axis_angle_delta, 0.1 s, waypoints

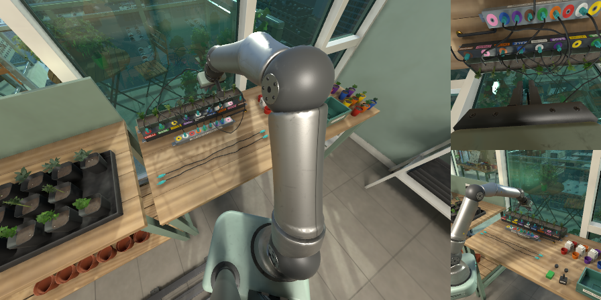R 621 375 237, 45 36 -81, -63 78 0, 12. Base. Head 11 56. Camera 3 164 665, 55 11 -83, 20 -98 0

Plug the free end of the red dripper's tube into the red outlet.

position: -7.7 3.8 -3.2; rotation: -0.72 0.62 0.32 1.3; gripper: 0.0
base: 0.0 0.0 0.0
head: 0.1 0.0
